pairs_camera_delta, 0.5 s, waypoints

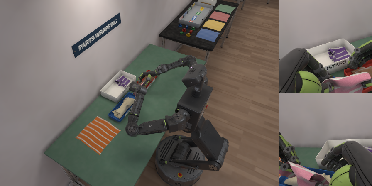R 24 -87 1732, -48 88 -3, -86 -46 22, 36, tips 15 21 124, 21 72 125, 4 72 125, -13 73 122, -27 75 109. L -20 -47 1674, 20 20 96, 81 53 -27, 0, tips 15 -36 125, 21 -50 125, 4 -47 126, -13 -47 122, -28 -49 109. Base. Camera 1407, -1 -69 -73

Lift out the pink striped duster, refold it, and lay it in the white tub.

R: position x=+10 y=+7 z=-11 rotation rx=+6.9 ry=+8.4 rz=-4.6 grip=+1 thumb thumb_x=+1 thumb_y=+0 thumb_z=+0 index index_x=+0 index_y=+0 index_z=+0 middle middle_x=+0 middle_y=+1 middle_z=+0 ring ring_x=+0 ring_y=+0 ring_z=+0 little little_x=+0 little_y=+0 little_z=+0 | L: position x=+0 y=+0 z=+0 thumb thumb_x=+2 thumb_y=-22 thumb_z=-8 index index_x=-1 index_y=+13 index_z=-5 middle middle_x=+1 middle_y=+6 middle_z=-3 ring ring_x=+0 ring_y=-1 ring_z=+0 little little_x=+0 little_y=+0 little_z=+0 | base forward=+0 left=+0 turn_left=+0.0
